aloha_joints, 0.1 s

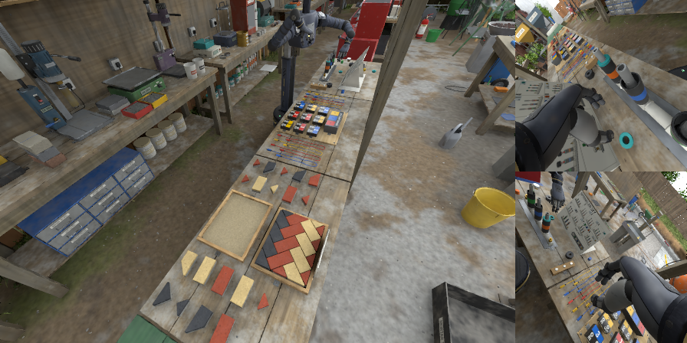R joints 14 80 33 97 109 -107 -29, 371 -480 424, 0 1 -100, 71 71 0, 27, tips 15 26 124, 23 68 126, 7 68 125, -10 40 66, -21 39 59. L joints 62 57 -74 117 93 -58 -34, 419 135 142, -1 0 -100, -7 100 0, 54, tips 15 -12 125, 24 -81 126, 7 -82 126, -10 -40 66, -21 -39 59. Torso joints 732. Base. Camera 1363 -2132 959, -49 49 -72, 75 66 -5
[1.087, 0.994, -1.299, 2.036, 1.626, -1.009, -0.596, 0.57, 0.015, -0.012, 0.125, 0.024, -0.081, 0.126, 0.007, -0.082, 0.126, -0.010, -0.040, 0.066, -0.021, -0.039, 0.059, 0.248, 1.392, 0.577, 1.686, 1.897, -1.874, -0.499, 0.28, 0.015, 0.026, 0.124, 0.023, 0.068, 0.126, 0.007, 0.068, 0.125, -0.010, 0.040, 0.066, -0.021, 0.039, 0.059, 0.732, 0.000, 0.000, 0.000]

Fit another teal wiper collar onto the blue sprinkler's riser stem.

[1.021, 1.015, -1.331, 1.949, 1.640, -0.948, -0.740, 0.57, 0.015, -0.012, 0.125, 0.024, -0.081, 0.126, 0.007, -0.082, 0.125, -0.010, -0.040, 0.066, -0.021, -0.039, 0.059, 0.248, 1.393, 0.576, 1.685, 1.897, -1.873, -0.500, 0.29, 0.015, 0.026, 0.124, 0.023, 0.068, 0.126, 0.007, 0.068, 0.125, -0.010, 0.040, 0.065, -0.021, 0.039, 0.059, 0.732, 0.000, 0.000, 0.000]
